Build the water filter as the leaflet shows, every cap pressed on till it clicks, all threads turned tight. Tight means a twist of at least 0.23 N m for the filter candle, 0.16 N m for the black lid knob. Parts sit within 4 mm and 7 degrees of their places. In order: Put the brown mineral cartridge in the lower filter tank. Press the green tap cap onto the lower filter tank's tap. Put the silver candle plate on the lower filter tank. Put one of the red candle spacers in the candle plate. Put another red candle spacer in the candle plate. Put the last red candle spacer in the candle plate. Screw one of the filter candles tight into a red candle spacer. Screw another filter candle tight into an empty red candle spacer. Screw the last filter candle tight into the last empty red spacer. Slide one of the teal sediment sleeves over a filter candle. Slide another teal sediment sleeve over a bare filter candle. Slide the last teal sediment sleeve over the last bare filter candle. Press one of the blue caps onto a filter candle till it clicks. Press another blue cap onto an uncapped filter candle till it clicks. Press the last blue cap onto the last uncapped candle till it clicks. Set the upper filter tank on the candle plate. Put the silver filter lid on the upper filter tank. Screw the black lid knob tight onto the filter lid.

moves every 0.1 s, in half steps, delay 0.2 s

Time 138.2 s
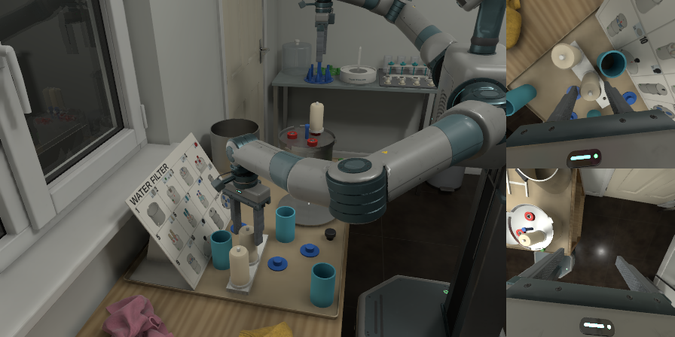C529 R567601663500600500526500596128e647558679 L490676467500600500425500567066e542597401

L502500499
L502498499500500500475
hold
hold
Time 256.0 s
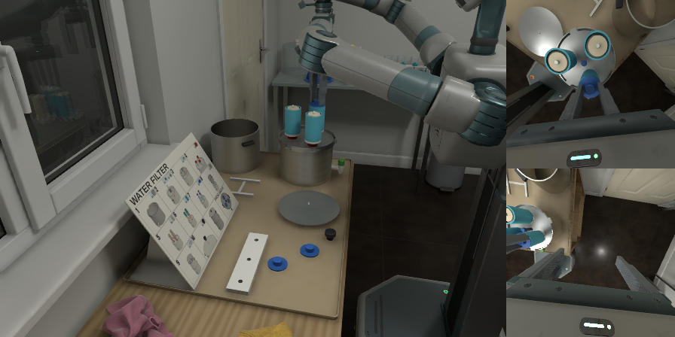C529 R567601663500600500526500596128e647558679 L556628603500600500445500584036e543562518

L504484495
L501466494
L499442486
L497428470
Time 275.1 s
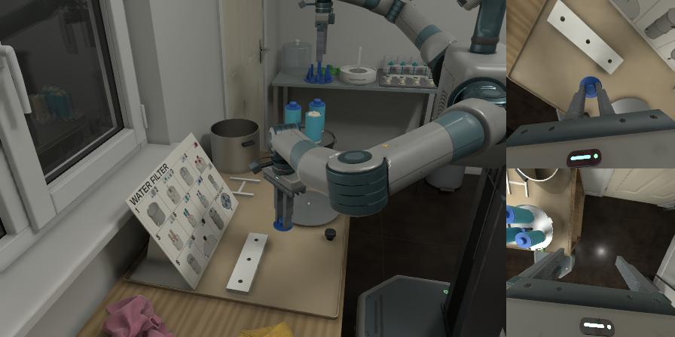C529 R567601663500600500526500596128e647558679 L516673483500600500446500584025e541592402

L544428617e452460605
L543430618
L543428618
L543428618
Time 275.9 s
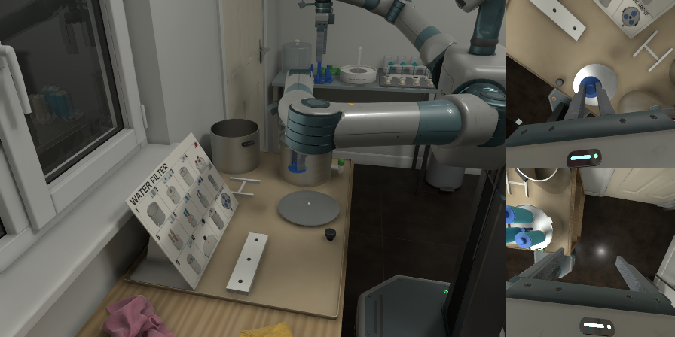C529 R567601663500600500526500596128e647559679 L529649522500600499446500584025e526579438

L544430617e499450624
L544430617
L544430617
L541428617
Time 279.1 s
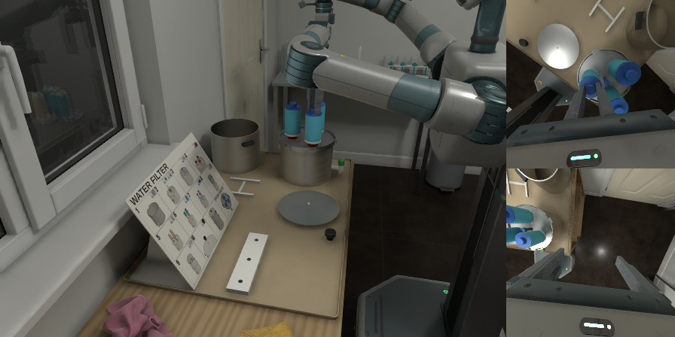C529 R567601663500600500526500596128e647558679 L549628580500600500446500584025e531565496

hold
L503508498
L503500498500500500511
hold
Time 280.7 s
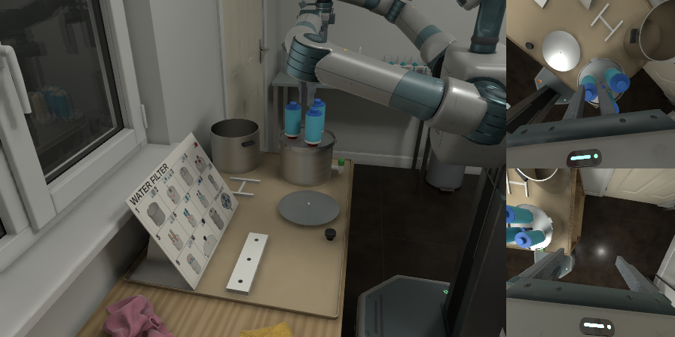C529 R567601663500600500526500596128e647558679 L540620577500600500439500579028e532560493

L378556465501426502500
L378560465500424500500
L380562465501424502500
L379564467501424502500
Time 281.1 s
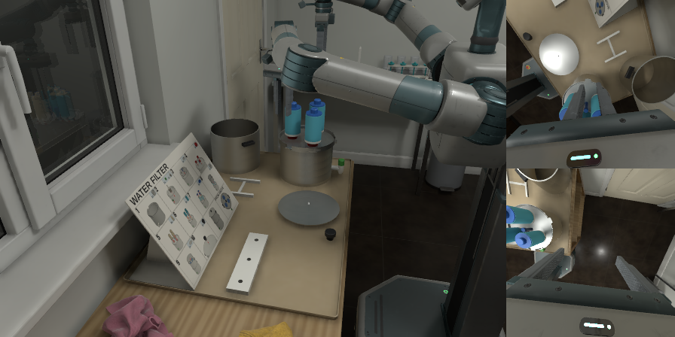C529 R567601663500600500526500596128e647558679 L519627572500600500414500550028e529564487

L379564464500426503500
L386564466500432503500
L396564469500440503500
L418562475500456503500
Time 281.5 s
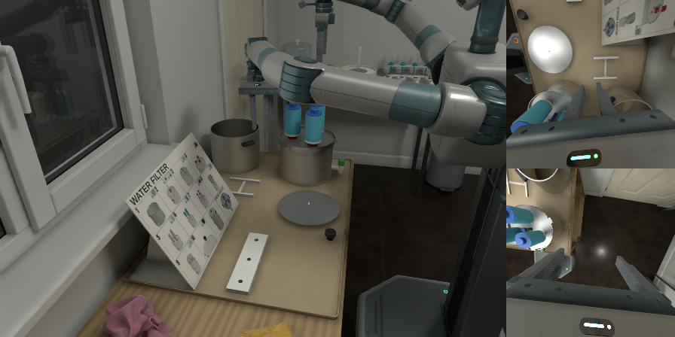C529 R567601663500600500526500596128e647558679 L499638567501600500400501509028e527571486

L440558481501472502500
L466548488501486502500
L484534495
L496518498
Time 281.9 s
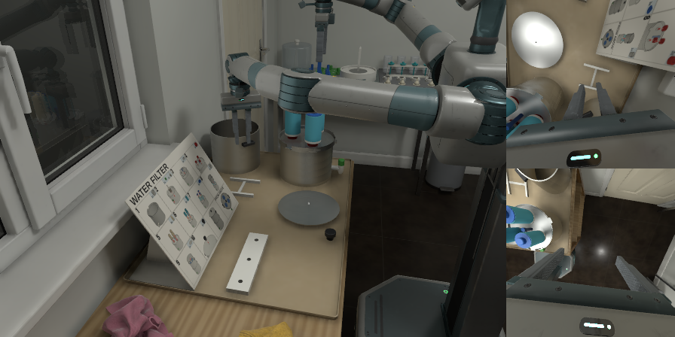C529 R567601663500600500526500596128e647558679 L485649563501600500401501484028e526578488

hold
L502500499
hold
hold
B500497500
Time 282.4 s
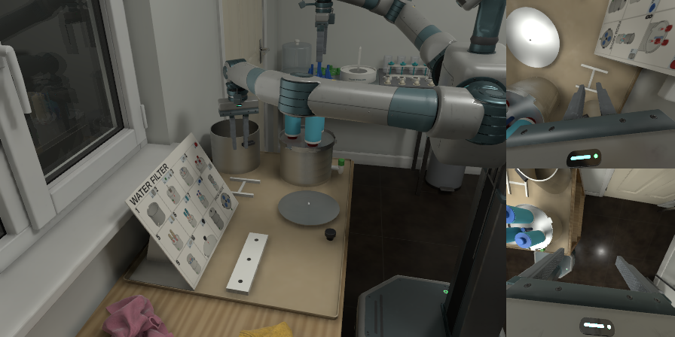C529 R567601663500600500526500596128e647558679 L484652563500600500402500483028e526581488

B500490500
B500478500
B500467500
B500456500
B500448500
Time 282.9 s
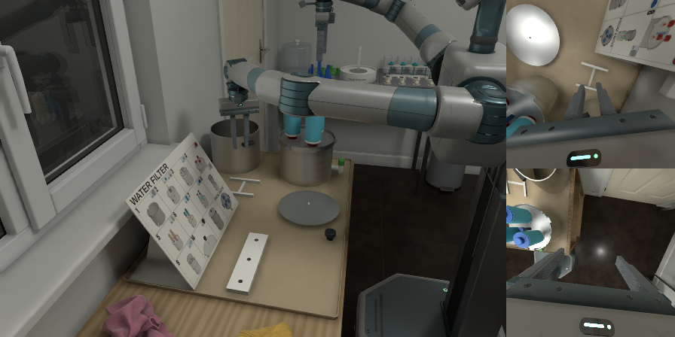C529 R568600666500600500526500596128e648558683 L484653566500600501401500483028e527581492

B500442500
B500440500
B500439500
B500440500
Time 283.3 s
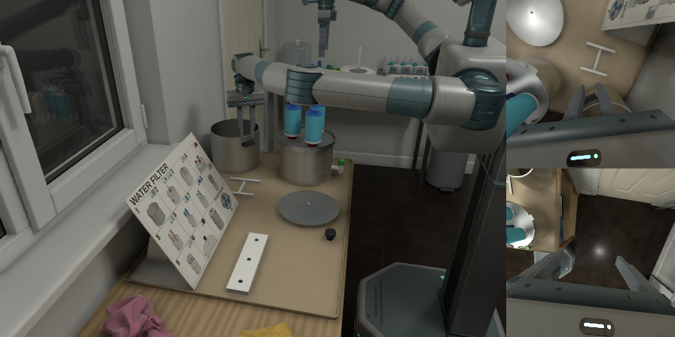C529 R574601687500600500526500596128e654558703 L490653587500600500401500483028e533581512

B500444500
B500450500
B500458500
B500467500
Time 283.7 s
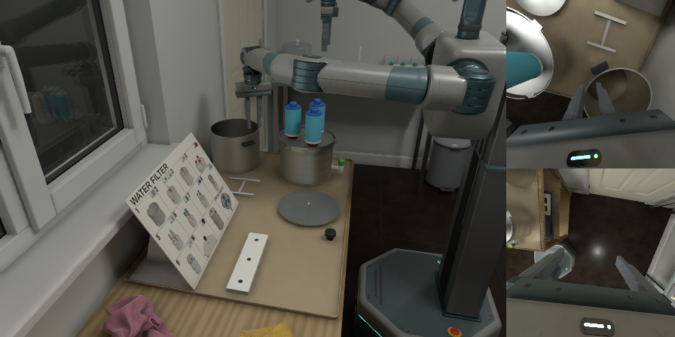C529 R580601712500600500526500596128e660558728 L497652611500600500401500483028e540581536

B500478500
B500489500
hold
hold
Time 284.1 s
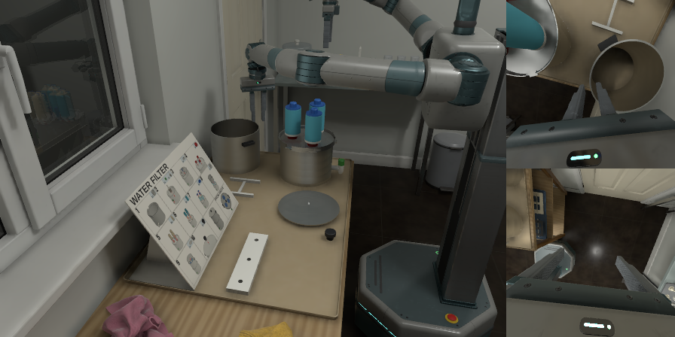C529 R584601726500600500526500596128e664558742 L501652626500600500401500483028e543581550

L502498496
hold
hold
R503498500 L502510499
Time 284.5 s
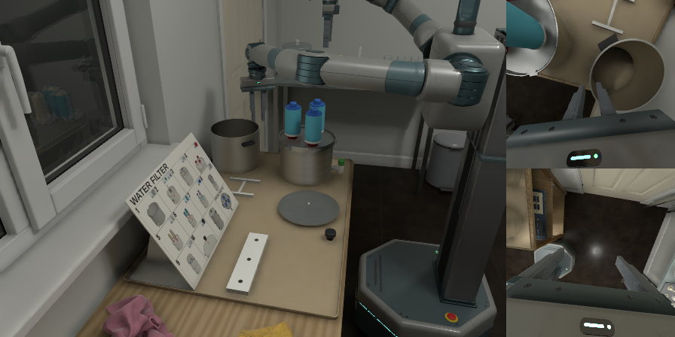C529 R584600725500600500526500596128e664558742 L501652625500600500402500483028e544581551

L500524493
L500540490
L500552493
L502558496
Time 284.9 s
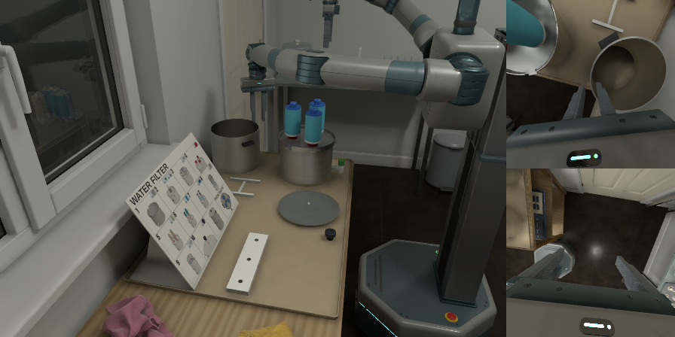C529 R584601727500600500526500596128e664558742 L501654626500600500401500483028e544582551

L502558499
L503556498
R502498496 L503554498
L500546497
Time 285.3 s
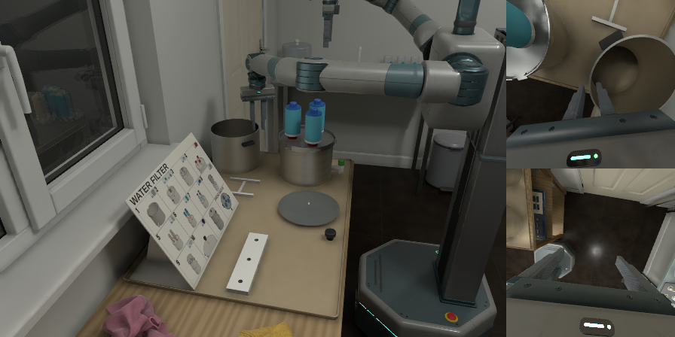C529 R584601726500600500526500596128e664558742 L500663625500600500402500483028e543587551

L502540496
L500528497
L502518499
hold
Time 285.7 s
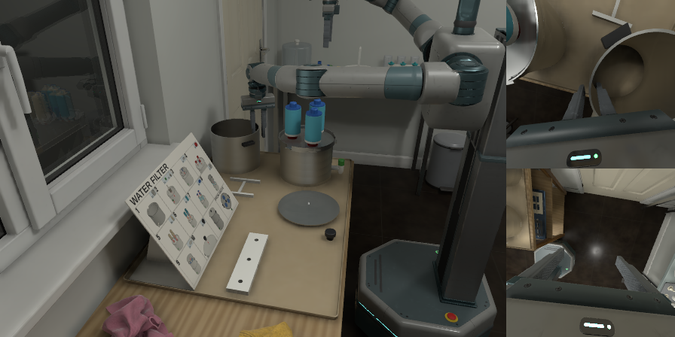C529 R584601726500600500526500596128e664558742 L500672625500600500401500483028e543592552

hold
L502498496
L502498496500502500472
hold
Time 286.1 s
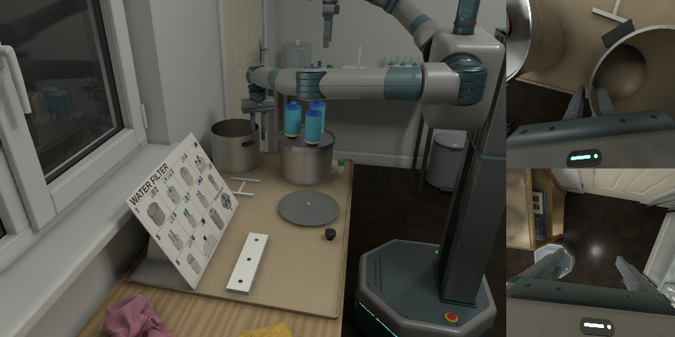C529 R584601726500600500526500596128e664558742 L500674625500600500401500483028e544594552

hold
hold
hold
hold
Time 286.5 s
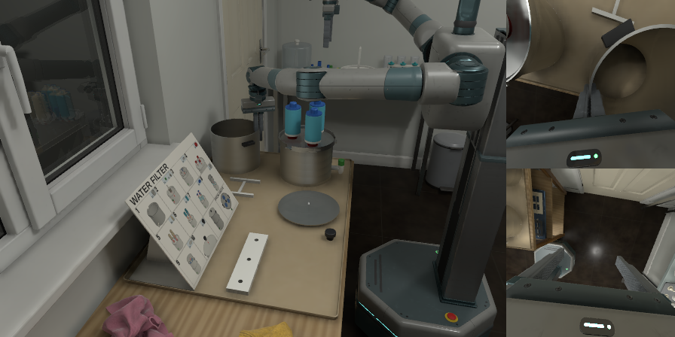C529 R584601726500600500526500596128e664558742 L501674625500600500401500484003e544594552

hold
L502484496
L502464496
L502428496
L500394500
L502364499499500506500
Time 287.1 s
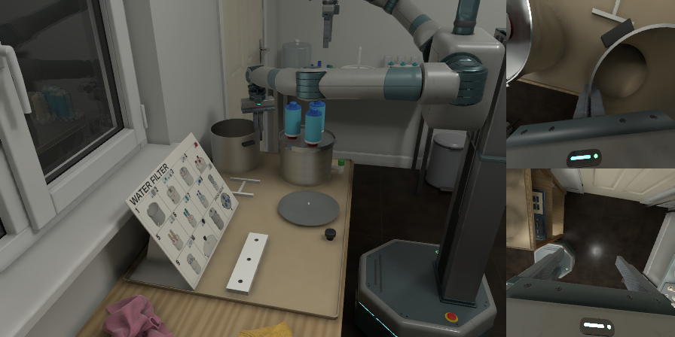C529 R584601726500600500526500596128e664558742 L501673625502600500401502484003e544593552

L502352499
L503350498
L503352498
L503352498
